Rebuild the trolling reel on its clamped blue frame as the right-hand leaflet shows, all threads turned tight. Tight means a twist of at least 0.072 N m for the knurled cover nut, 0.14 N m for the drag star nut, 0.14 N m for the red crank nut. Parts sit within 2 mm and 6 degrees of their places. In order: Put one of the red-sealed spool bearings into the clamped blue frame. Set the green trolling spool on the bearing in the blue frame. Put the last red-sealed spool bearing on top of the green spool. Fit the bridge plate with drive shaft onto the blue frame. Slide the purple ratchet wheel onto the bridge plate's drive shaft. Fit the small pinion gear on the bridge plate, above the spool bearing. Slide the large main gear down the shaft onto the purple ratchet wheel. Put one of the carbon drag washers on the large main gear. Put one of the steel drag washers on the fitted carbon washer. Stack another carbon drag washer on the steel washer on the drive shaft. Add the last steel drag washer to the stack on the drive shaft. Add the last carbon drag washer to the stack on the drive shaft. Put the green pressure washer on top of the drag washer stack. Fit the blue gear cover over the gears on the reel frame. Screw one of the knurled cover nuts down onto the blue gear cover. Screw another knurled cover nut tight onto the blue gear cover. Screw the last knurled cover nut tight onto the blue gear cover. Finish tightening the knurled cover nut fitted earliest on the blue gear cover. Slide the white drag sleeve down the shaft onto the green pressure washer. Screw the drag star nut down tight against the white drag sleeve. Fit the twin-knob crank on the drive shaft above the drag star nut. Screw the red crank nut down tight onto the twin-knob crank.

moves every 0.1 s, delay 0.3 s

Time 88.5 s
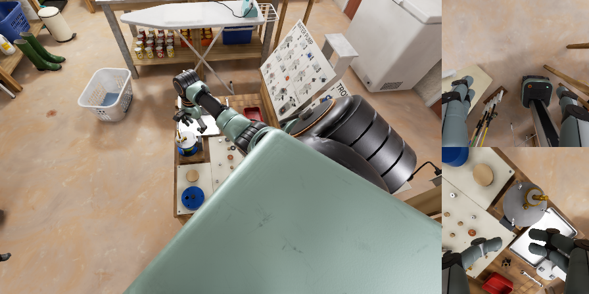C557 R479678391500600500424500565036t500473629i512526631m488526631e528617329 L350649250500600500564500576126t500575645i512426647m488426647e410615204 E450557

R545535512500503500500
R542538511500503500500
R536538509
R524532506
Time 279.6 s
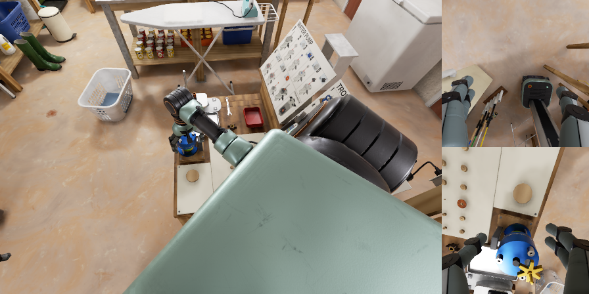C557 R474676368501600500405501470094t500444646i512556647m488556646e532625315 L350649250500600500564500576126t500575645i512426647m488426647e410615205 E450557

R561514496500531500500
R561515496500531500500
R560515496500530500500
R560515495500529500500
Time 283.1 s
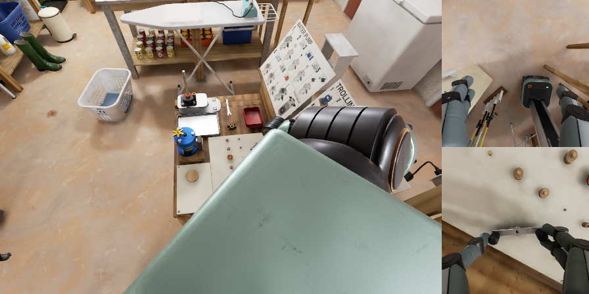C557 R547704364500600500432500573080t500451645i512550647m488547646e590597318 L349649251500600500564500576126t500575645i512426647m488426647e410615205 E450557

R459470507500507500500
R452471509500509500500
R447472509500510500500
R445473510500511500500
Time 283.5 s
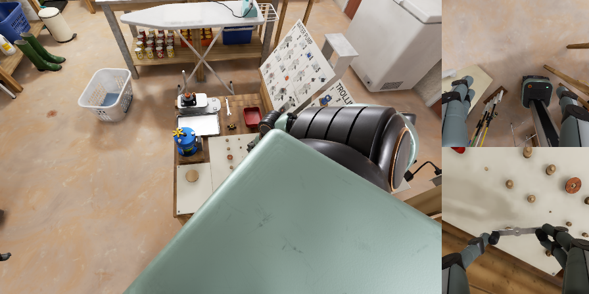C557 R538694366500600500436500577080t500451645i512550647m488547646e589594322 L349649251500600500564500576126t500575645i512426647m488426647e409615205 E450557

R446475510500512500500
R446476510500513500500
R445477510500513500500
R444477510501513500500
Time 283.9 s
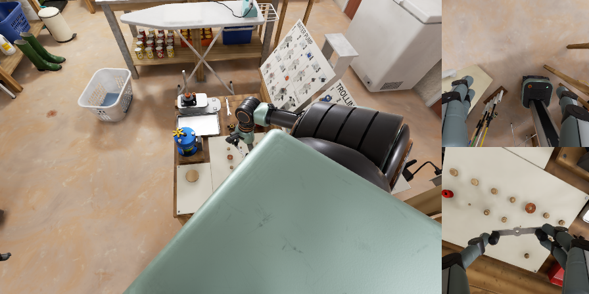C557 R517683371500600500448500586080t500451645i512550647m488547646e575608323 L349649251500600500564500576126t500575645i512426647m488426647e410615205 E450557

R445478510501513500500
R445479510500512500500
R445480510500511500500
R445480509501511500500
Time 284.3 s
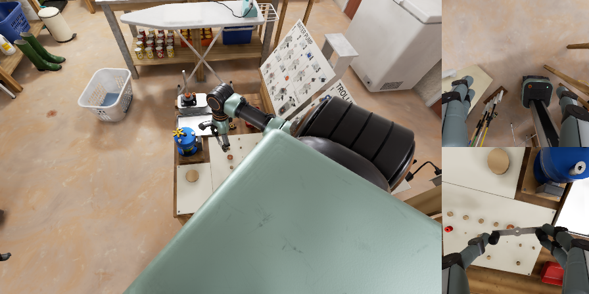C557 R493674375500600500466500594080t500451645i512550647m488547646e550619323 L350649251500600500564500576126t500575645i512426647m488426647e410615205 E450557

R447482509501509500500
R449484509501508500500
R461489507500505500500
R474494505500503500500
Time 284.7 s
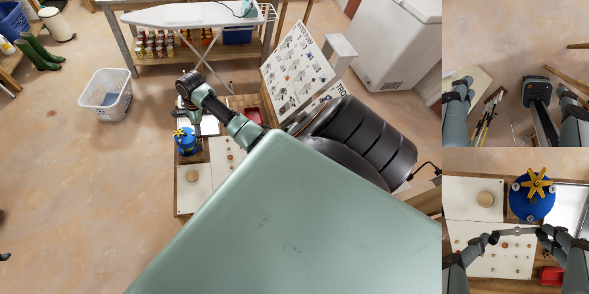C557 R470666380500600500482500598080t500451645i512550647m488547646e524619325 L350649251500600500564500576126t500575645i512426647m488426647e410615205 E450557

R488498502
R498499500
R502499499501500501500
hold
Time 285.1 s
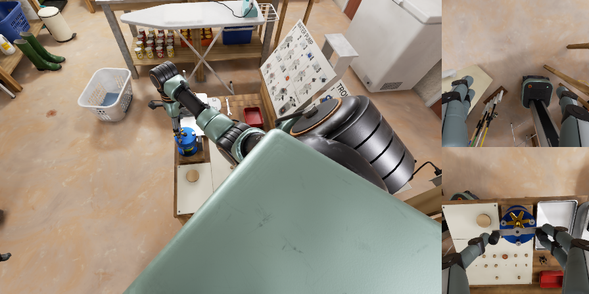C557 R455662383501600499488501599080t500451645i512550647m488547646e510614327 L350649250500600500564500576126t500575645i512426647m488426647e411615205 E450557

hold
hold
hold
R501500499500501500500
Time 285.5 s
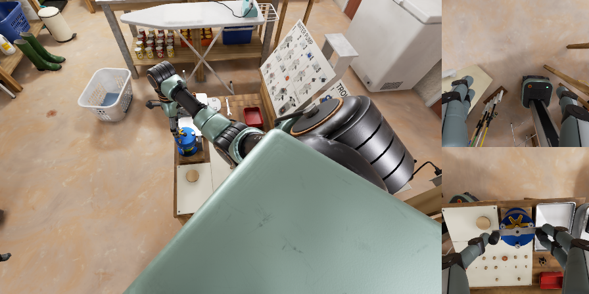C557 R455663383500600500489500599080t500451645i512550647m488547646e510614326 L350649250500600500564500576126t500575645i512426647m488426647e410615205 E450557

R500502499500503500500
R500504499500503500500
R500504499
R501504499
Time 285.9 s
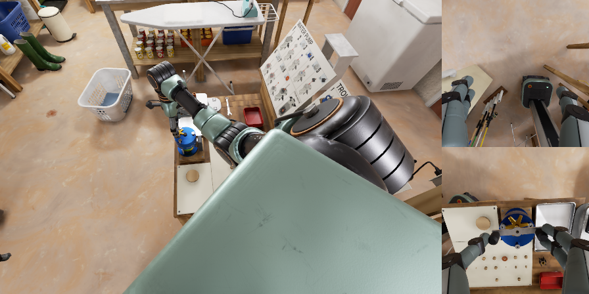C557 R455663383500600500490500599080t500451645i512550647m488547646e510614326 L350649250500600500564500576126t500575645i512426647m488426647e410615205 E450557

R501505499
R501505499
R501505499
R501505499
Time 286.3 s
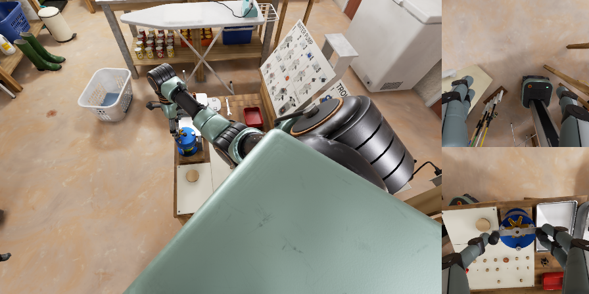C557 R454665383500600500492500600080t500451645i512550647m488547646e510615326 L350649250500600500564500576126t500575645i512426647m488426647e410615205 E450557

R501504499
R501503499
hold
hold
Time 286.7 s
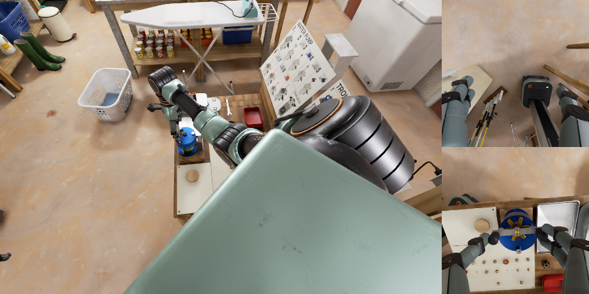C557 R454668383500600500492500600080t500451645i512550647m488547646e510615326 L350649250500600500564500576126t500575645i512426647m488426647e410615205 E450557

Rt500507500i500493500m500495500
Rt500499500i500499500m500499500
Rt500498500i500502500m500502500
Rt500498500i500503500m500503500
Rt500497500i500504500m500504500
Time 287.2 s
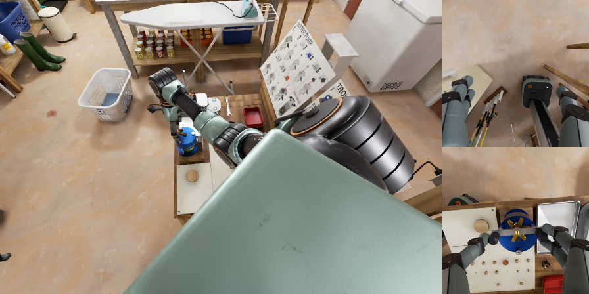C557 R454668383500600500492500600081t500450645i512550647m488548646e510615326 L350649251500600500564500576126t500575645i512426647m488426647e410615205 E450557

Rt500495500i500505500m500507500
hold
Ri500501500m500503500
Ri500499500
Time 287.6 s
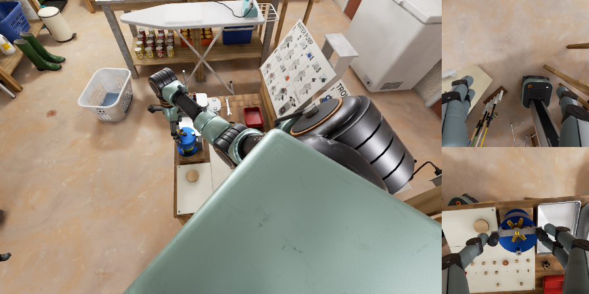C557 R455669383500600500492500600089t500447645i512554647m488552646e510615326 L350649250500600500564500576126t500575645i512426647m488426647e410615205 E450557

hold
R501493499500501500500
R501482499501503500500
R501475499501504500500
R503478497500504500500
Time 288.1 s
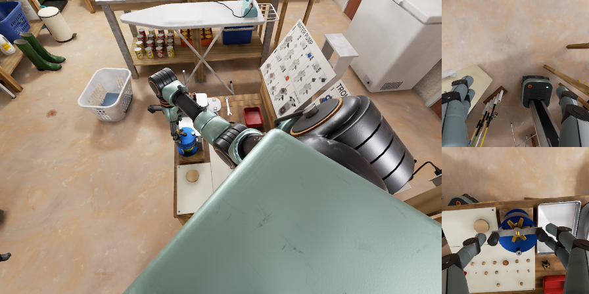C557 R455668383500600500492500600094t500444645i512555647m488555646e510615326 L350649250500600500564500576126t500575645i512426647m488426647e410615205 E450557

R511489491499505500500
R522502483500507499500
R533512475500511499500
R541518468500515500500
